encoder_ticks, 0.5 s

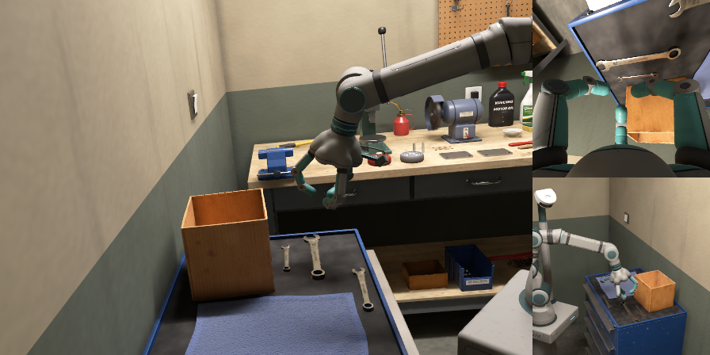R joints -30 -15 17 105 -6 54 -57, 504 178 1099, 33 10 -94, -1 99 10, 38, tips 0 -31 163, 24 14 159, -24 14 159. Camera -219 1008 1504, 71 -64 -29, -69 -72 -10
1704,1872,2240,3242,1984,2663,1399,38,0,-31,163,24,14,159,-24,14,159

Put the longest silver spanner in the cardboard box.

1714,2105,2215,3037,2047,2874,1198,46,0,-33,161,28,17,161,-28,17,161
